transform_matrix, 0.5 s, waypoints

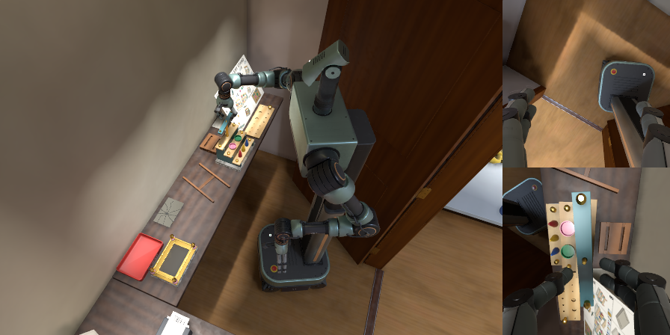R 398 -411 276, -1 -1 -100, 91 -40 0, 33, tips 0 -26 145, 12 25 147, -12 25 146. L 187 282 73, 0 9 -100, 3 -100 -9, 126, tips 0 75 145, 12 -74 147, -12 -74 147. Base. Camera 370 817 1513, -5 -58 -81, -100 7 1
right matrix: 0.403 0.915 -0.007 0.398 0.915 -0.404 -0.011 -0.411 -0.013 -0.002 -1.000 0.276; gripper: 0.033; thumb: 0.000 -0.026 0.145; index: 0.012 0.025 0.147; middle: -0.012 0.025 0.146
left matrix: 1.000 0.027 -0.001 0.187 0.027 -0.995 0.092 0.282 0.002 -0.092 -0.996 0.073; gripper: 0.126; thumb: 0.000 0.075 0.145; index: 0.012 -0.074 0.147; middle: -0.012 -0.074 0.147
base: 0.000 0.000 0.000

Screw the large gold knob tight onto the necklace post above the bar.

right matrix: 0.129 0.973 -0.193 0.366 0.992 -0.127 0.023 -0.505 -0.003 -0.194 -0.981 0.269; gripper: 0.034; thumb: 0.000 -0.025 0.145
left matrix: 1.000 0.027 -0.001 0.187 0.027 -0.995 0.092 0.281 0.001 -0.092 -0.996 0.073
